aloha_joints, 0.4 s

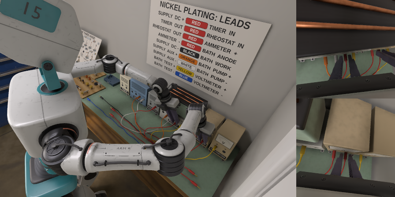R joints 101 36 -112 73 -96 62 -159, 671 -276 69, 41 -7 -91, 29 -93 20, 20. L joints 94 -1 -99 60 -95 61 -95, 617 -102 69, 36 -26 -90, 29 -88 37, 20. Torso joints 338. Base. Camera 99 -598 778, 42 66 -63, 87 -49 7
[1.633, -0.019, -1.720, 1.048, -1.655, 1.059, -1.650, 0.15, 1.771, 0.622, -1.946, 1.271, -1.670, 1.082, -2.773, 0.15, 0.338, 0.000, 0.000, 0.000]

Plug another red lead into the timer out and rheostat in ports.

[1.745, 0.060, -1.736, 1.269, -1.662, 1.206, -1.315, 0.13, 1.853, 0.674, -1.949, 1.391, -1.699, 1.181, -2.520, 0.13, 0.338, 0.000, 0.000, 0.000]
